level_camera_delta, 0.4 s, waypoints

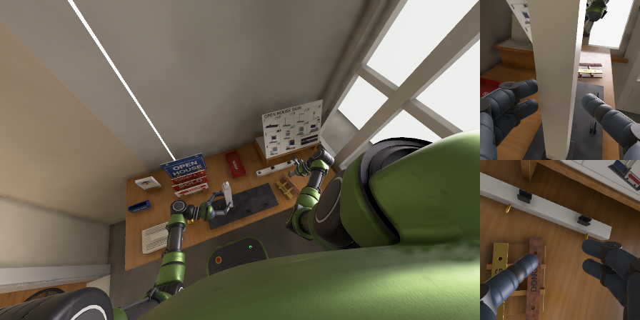R 332 871 480, -9 86 50, 71 -30 64, 46, tips 0 -32 146, 12 31 147, -12 31 147. L -73 819 268, 77 25 58, 59 7 -81, 44, tips 0 31 145, 12 -30 147, -12 -30 147. Base. Camera 1723, 0 85 53, 100 0 0

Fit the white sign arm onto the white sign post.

R463516510490547508501t500500500i500500500m500500500 L452493480494491501504t500503500i500497500m500497500 B500500500
